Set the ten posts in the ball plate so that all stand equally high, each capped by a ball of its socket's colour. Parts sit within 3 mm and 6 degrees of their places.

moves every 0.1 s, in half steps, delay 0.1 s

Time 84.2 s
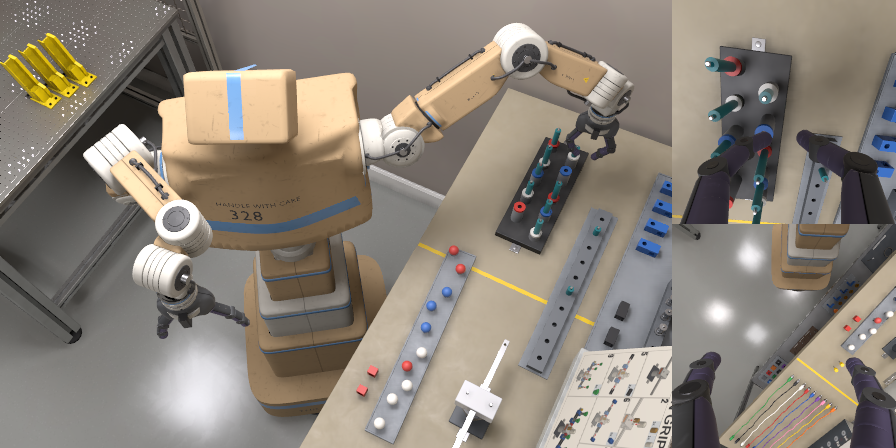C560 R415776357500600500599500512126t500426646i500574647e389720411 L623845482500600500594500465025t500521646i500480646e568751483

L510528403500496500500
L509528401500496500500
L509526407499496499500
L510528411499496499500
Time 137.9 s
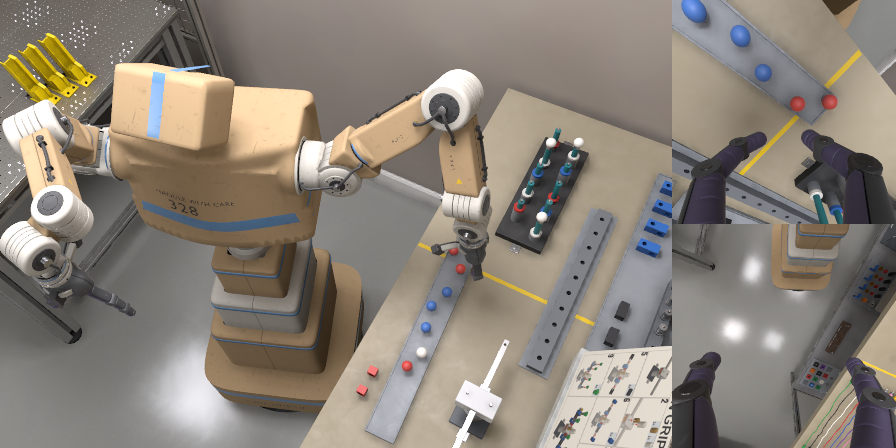C560 R362776369500600500599500485126t500426646i500574647e350720428 L545850417508599508479494598035t500526646i500474646e530733443

L432510410494518505500
L432510410494518505500e506526431
L431510409497516506500e501526422
L431510409497516506500e493528419
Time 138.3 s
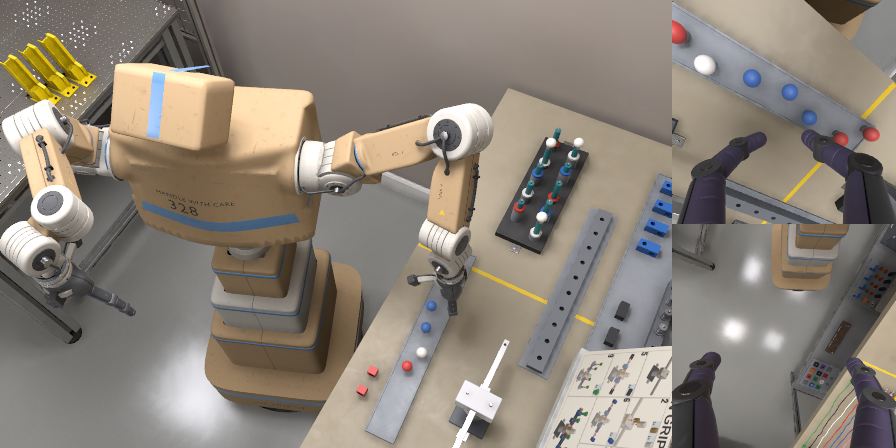C560 R362776369500600500599500485126t500426646i500574647e350720428 L530853397505600505492496600035t500526646i500474646e532737429

L432510410494516505500e483524423
L431510409494518505500
L432510413494518505500
L440518425494518505500
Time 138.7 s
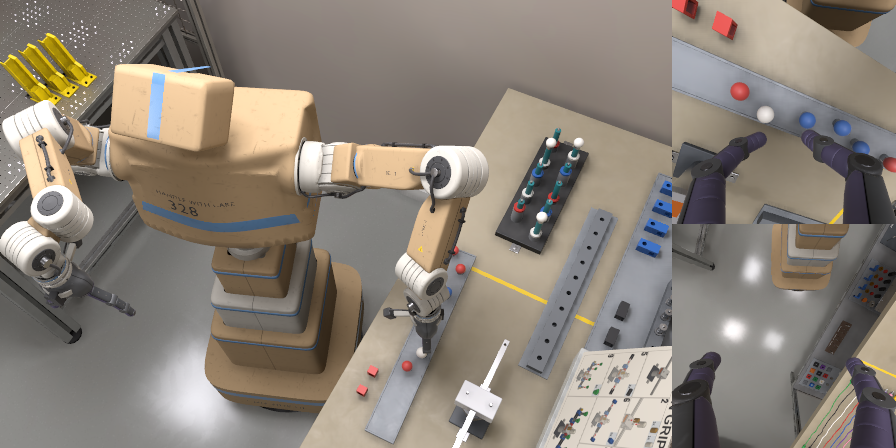C560 R361776369500600500599500486126t500426646i500574647e350720428 L515856375502600502505497600035t500526646i500474646e526743408

L454522439496516504500
L470520462496510504500e490528463
L485516484e503524483
L496510496497502500500e506518492
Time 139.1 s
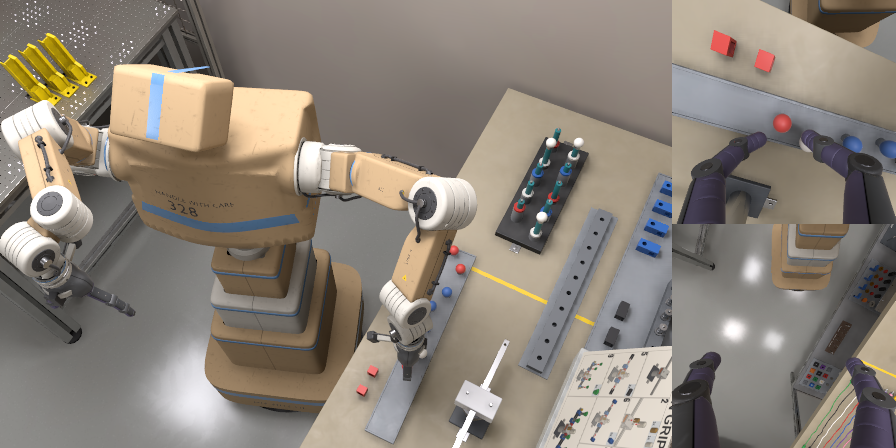C560 R361776369500600500599500486126t500426646i500574647e350720429 L508861366500600501513499599035t500526646i500474646e523748399

hold
L499498501
hold
hold
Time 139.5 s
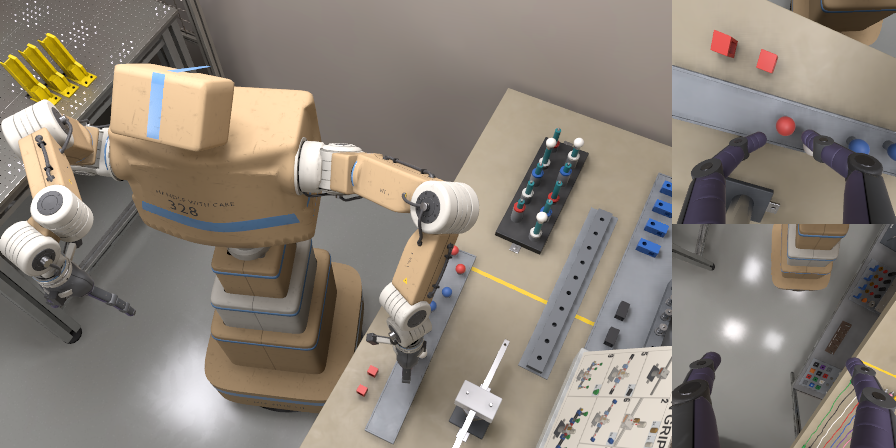C560 R361776369500600500599500485126t500426646i500574647e350720428 L508862365500600500513500599035t500526646i500474646e524749399

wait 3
L498496504
L500496506
hold
hold
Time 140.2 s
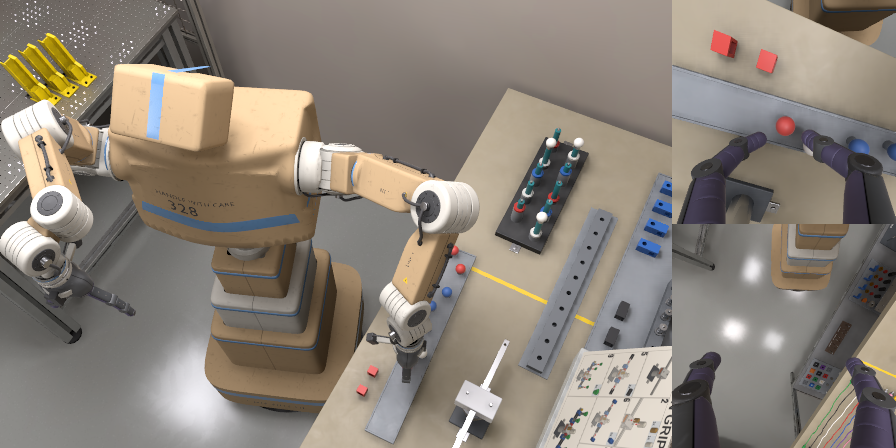C560 R361776369500600500599500485126t500426646i500574647e350720428 L508862366500600500513500599035t500526646i500474646e524749399

hold
L497512503
L496526504
L496528504
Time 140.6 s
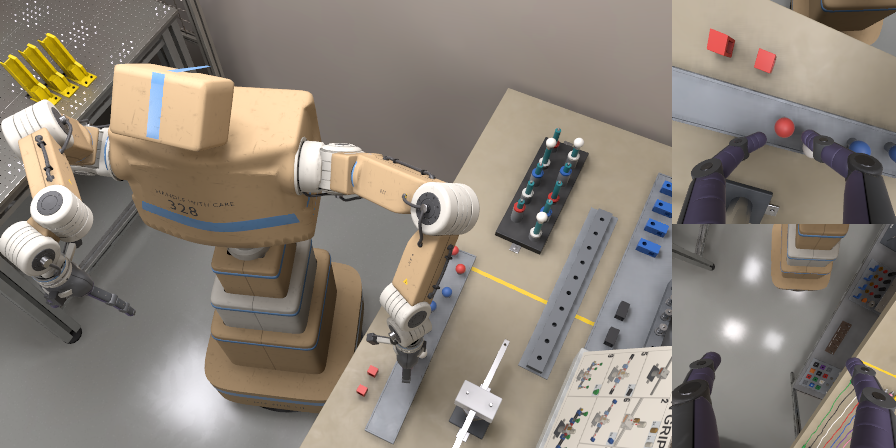C560 R361776369500600500599500485126t500426646i500574647e350720428 L508864366500600500513500599035t500526646i500474646e524750398

L497522503t500495500i500504500
L499514501
L498506504t500495500i500504500
L497500503t500495500i500504500
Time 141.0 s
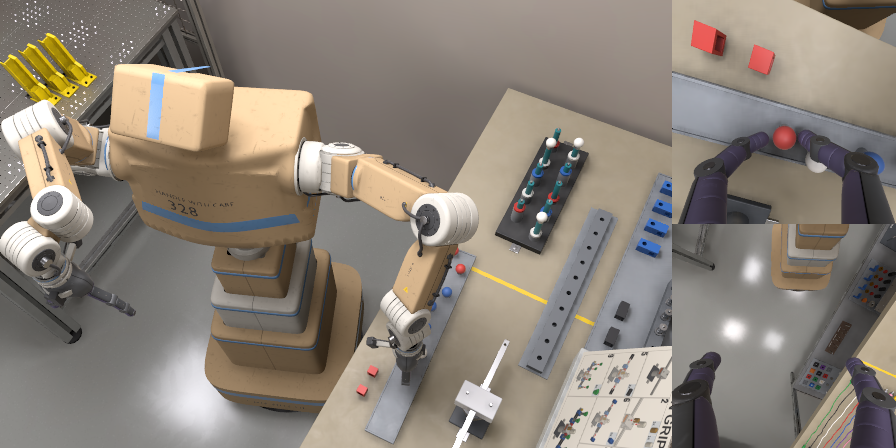C560 R362776369500600500599500486126t500426646i500574647e350720428 L507869366500600500513500599027t500522646i500478646e524754396

Lt500495500i500504500
Lt500495500i500504500
L500494503t500499500i500504500
L500482503t500493497i500511496
